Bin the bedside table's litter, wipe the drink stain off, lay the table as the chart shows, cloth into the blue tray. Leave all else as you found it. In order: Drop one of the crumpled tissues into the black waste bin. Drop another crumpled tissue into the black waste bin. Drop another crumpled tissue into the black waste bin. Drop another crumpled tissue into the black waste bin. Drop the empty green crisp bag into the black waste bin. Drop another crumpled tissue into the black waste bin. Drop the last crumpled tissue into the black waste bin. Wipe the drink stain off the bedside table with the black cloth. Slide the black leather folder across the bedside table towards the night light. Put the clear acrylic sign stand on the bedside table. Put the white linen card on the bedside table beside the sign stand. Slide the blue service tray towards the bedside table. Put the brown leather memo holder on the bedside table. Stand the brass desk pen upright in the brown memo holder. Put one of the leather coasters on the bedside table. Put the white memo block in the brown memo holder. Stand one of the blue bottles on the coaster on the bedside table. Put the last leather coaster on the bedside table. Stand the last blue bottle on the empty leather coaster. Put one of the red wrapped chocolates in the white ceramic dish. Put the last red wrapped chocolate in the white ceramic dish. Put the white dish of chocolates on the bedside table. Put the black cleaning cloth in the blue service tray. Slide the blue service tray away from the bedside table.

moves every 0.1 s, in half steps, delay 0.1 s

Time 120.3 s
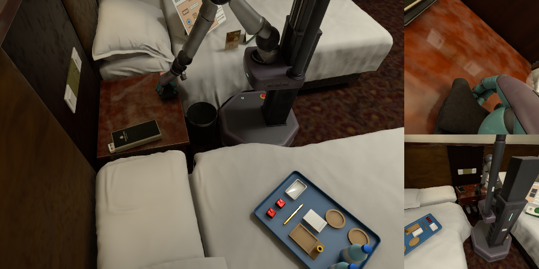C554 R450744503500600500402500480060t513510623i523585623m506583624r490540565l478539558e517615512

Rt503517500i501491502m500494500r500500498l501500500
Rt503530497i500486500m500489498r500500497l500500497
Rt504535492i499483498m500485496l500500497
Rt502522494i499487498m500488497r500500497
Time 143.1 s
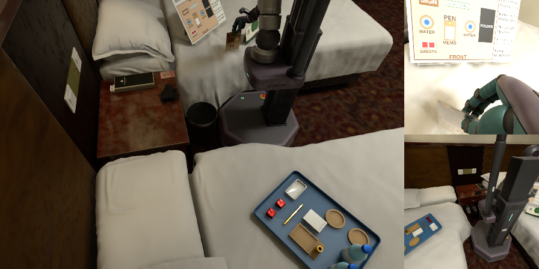C554 R550724616464593487466500594000t515539624i523554625m506554625r490540559l479540553e578597563

R478432490500496500500
R446420473500488500500
R413424457500478500500r499501499l500501499
R390432446500472500500
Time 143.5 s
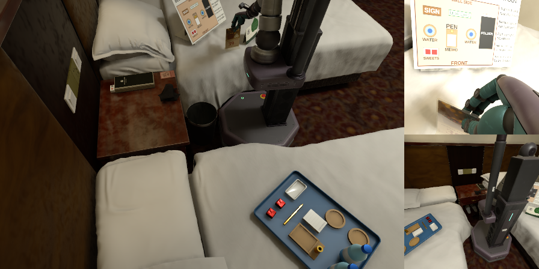C554 R547715615465593487464500593000t515540624i523555625m506554625r491541557l478541551e577593553

R381442441500470500500
R377446440500470500500
R377448440500470500500
R377448440502470502500
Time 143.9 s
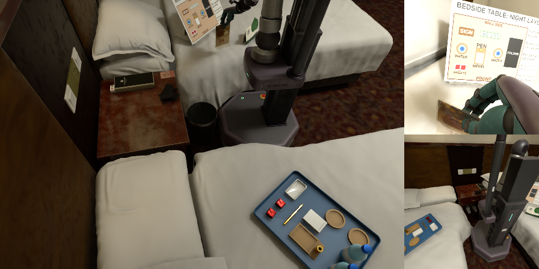C554 R528705605468593481450500586000t515540624i523555625m506554625r490542556l478542551e575590539

R376448437500468502500
R376446437500468502500
R376446437500468500500
R378448436500470502500
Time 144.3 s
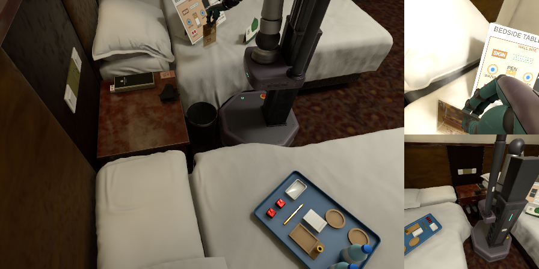C554 R508697595471593476435500576000t515540624i523555625m506554625r490542556l478542551e575589534

R379450432500468502500
R381450428500468502500
R384452423502468502500
R390454416502468502500
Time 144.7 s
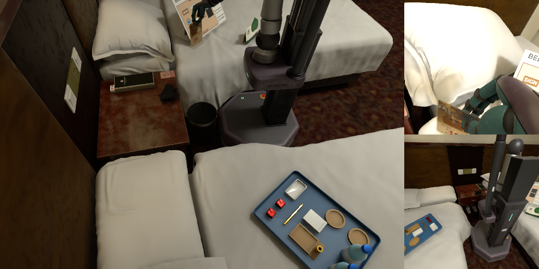C554 R488688584476593471422499563000t515540624i523555625m506554625r490542556l478542551e573589533

R393456408500468502500
R399458401500468502500
R406462394500468502500
R414468386500468502500
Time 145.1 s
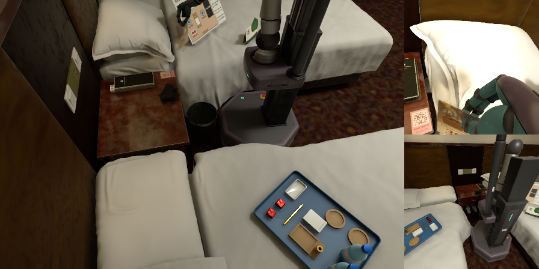C554 R470681569481593468412499548000t515540624i523555625m506554625r490542556l478542551e570590535

R423472379500468502500e473504513
R433476371500468500500e473504511
R446482367500468502500
R457486361500470502500
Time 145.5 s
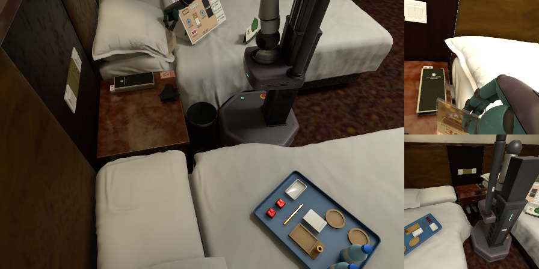C554 R456676549487593465405498531000t515540624i523555625m506554625r490542556l478542551e565590537

R466494359500472502500
R471498356500474502500
R471504356500476502500
R466508359500478502500
